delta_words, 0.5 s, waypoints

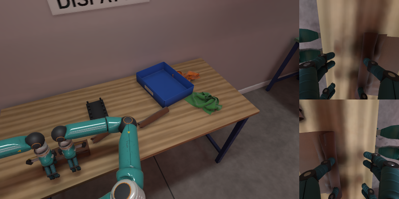R -377 926 429, 4 100 -9, 38 -10 -92, 69, tips 0 -43 146, 12 43 147, -12 42 147. L -473 926 392, 4 99 -10, -39 10 92, 69, tips 0 44 145, 12 -43 147, -12 -43 146. Base. Camera 977, 1 72 69, 100 -1 0

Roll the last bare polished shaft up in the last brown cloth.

R right 3 down 2 near 8 tipaway 0 open 1t500499500i500500500m500500500 L right 3 near 7 tipaway 0 open 1m500500500 B500500500
